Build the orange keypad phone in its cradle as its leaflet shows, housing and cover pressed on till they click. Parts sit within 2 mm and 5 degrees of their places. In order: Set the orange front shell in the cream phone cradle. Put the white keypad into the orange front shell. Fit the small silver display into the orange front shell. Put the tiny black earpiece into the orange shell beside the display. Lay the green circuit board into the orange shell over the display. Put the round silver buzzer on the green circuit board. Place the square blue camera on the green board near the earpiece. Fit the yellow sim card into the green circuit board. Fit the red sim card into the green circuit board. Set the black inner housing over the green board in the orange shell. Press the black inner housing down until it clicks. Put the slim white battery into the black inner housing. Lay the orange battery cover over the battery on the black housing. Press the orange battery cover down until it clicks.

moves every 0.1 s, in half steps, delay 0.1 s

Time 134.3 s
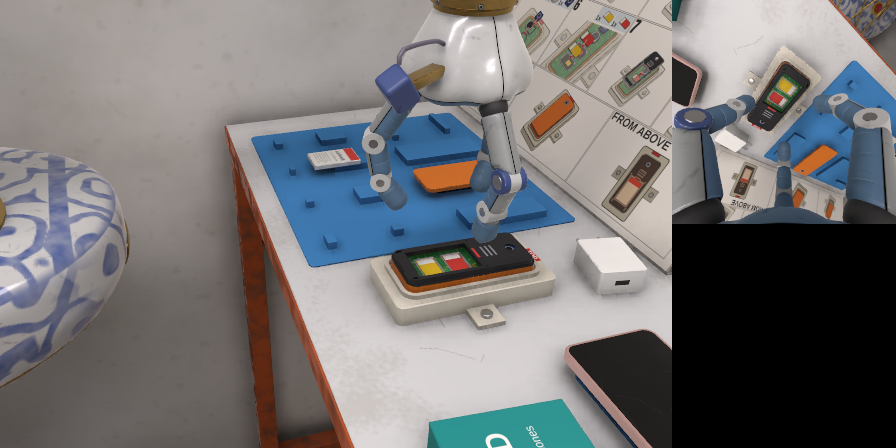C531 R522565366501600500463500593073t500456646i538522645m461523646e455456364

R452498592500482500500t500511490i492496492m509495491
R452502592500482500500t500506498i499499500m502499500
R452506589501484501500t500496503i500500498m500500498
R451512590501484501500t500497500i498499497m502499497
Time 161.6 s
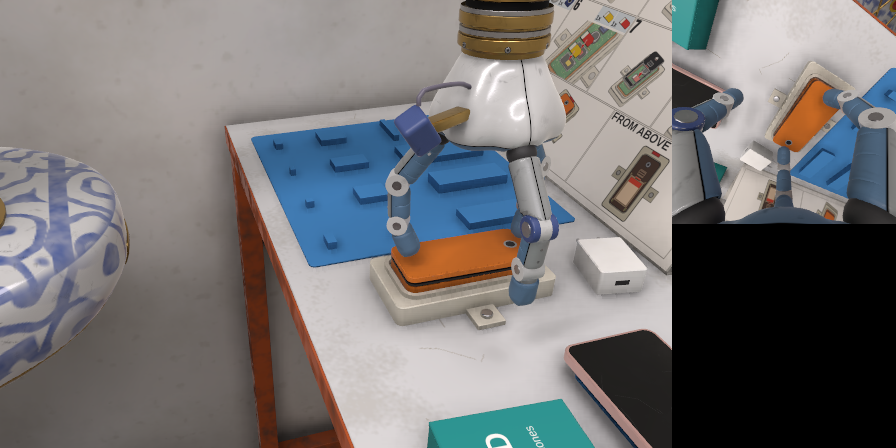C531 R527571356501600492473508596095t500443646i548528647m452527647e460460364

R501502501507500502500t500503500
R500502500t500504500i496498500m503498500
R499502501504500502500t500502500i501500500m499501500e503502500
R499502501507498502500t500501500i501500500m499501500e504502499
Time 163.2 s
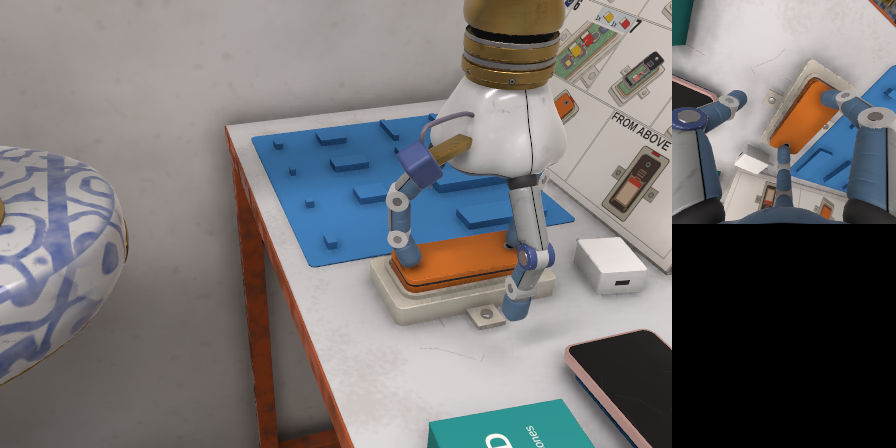C531 R527574357500600501473499596091t500446647i547526646m454526646e463461361

R500520500
hold
Rm499501502
hold
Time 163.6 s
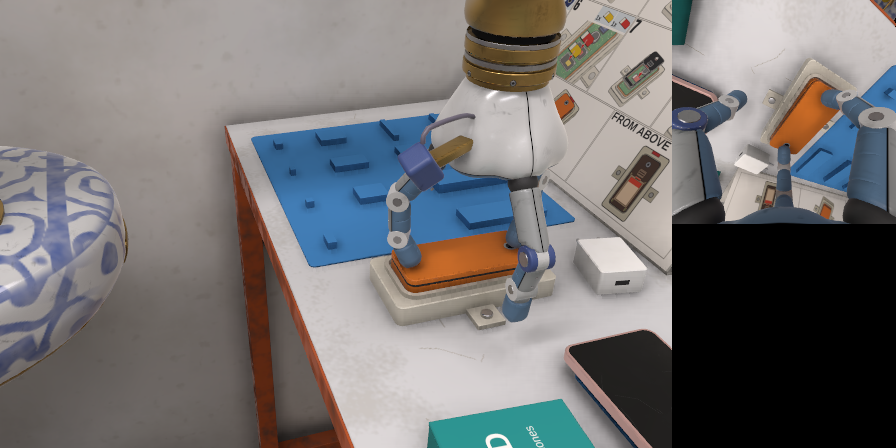C531 R527574357500600502473498596091t500446647i547526646m454527646e463462361

Rm498501502
R499518501i498501502
R499508501
R500494500t500498500i501503502m496503502
R500476500t500492500i507507501m490506501
R500458500t500487500i512508499m486508499
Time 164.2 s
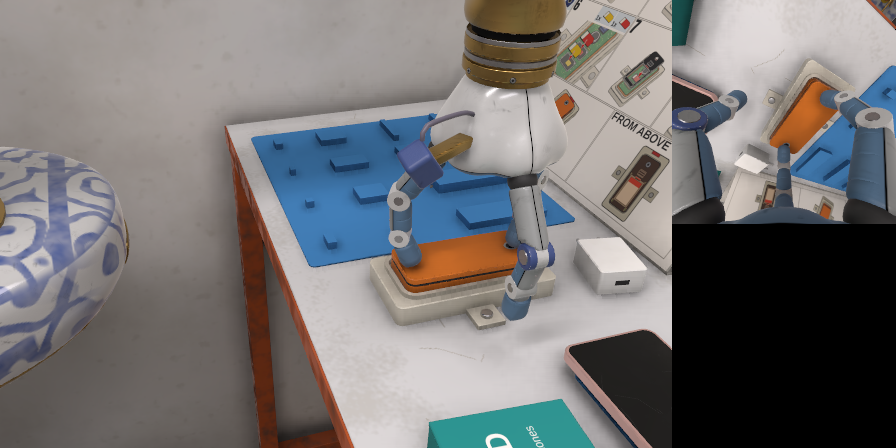C531 R527574357500600501473499596092t500446647i546527648m453527648e462461361

R500438500t500484500i515507499m486508499
R500426500t500482500i516507499m487508499
R500426500t500485500i514507499m488507499
R500438500t500490499
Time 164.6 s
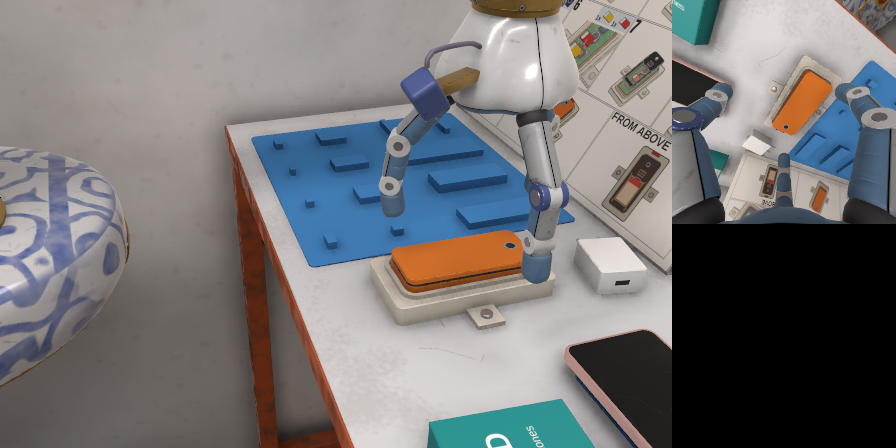C531 R527561357500600500473500596129t500427647i562536647m436537647e456457361

R500456500t500496500
R500470500t500499500
R501484499
hold
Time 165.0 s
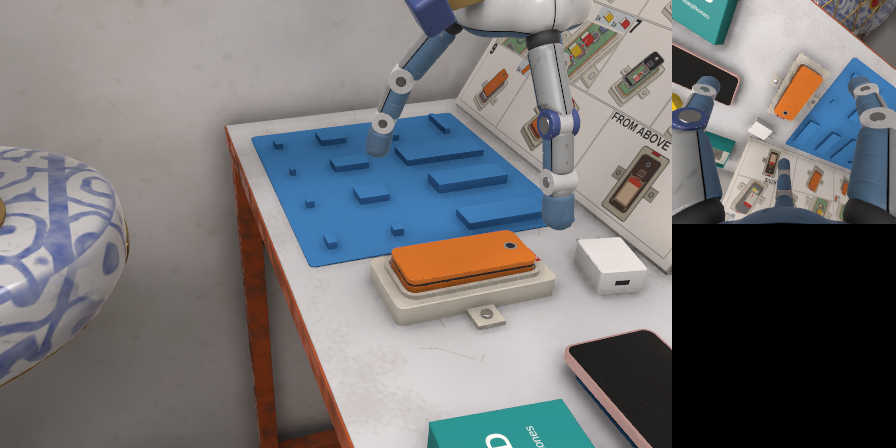C531 R526550357500600500473500596142t500418646i571541646m429542646e452454361

hold
hold
hold
hold
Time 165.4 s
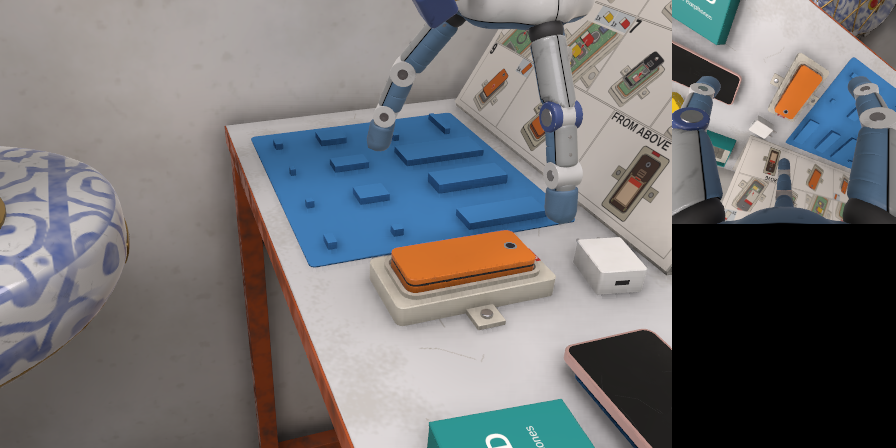C531 R526550357500600500473500596142t500418646i571541646m429542646e452454361

hold
hold
hold
hold
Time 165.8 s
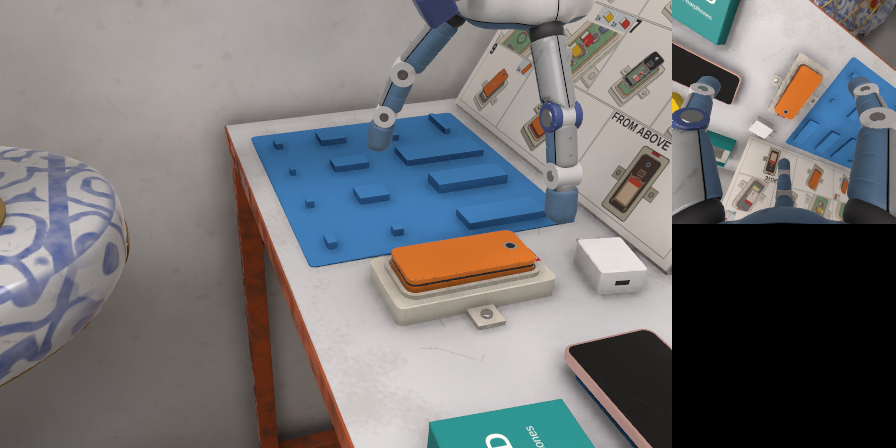C531 R526550357500600500473500596142t500418646i571541646m429542646e452454361

done
